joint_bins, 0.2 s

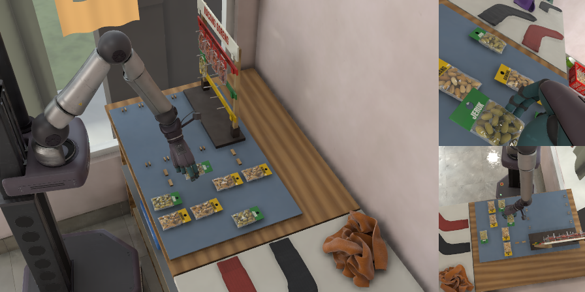R joints -11 44 2 112 109 -41 -23, 504 -16 77, 15 3 -99, 20 -98 0, 48, tips 15 12 125, 23 75 125, 7 75 125, -10 41 58, -22 41 52. Torso joints 732. Base. Camera 360 -1272 1501, 14 69 -72, 98 -18 1

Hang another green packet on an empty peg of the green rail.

105 124 128 131 114 123 170 89 128 128 128 128 128 128 128 128 128 128 128 128 128 128 128 128 128 128 128
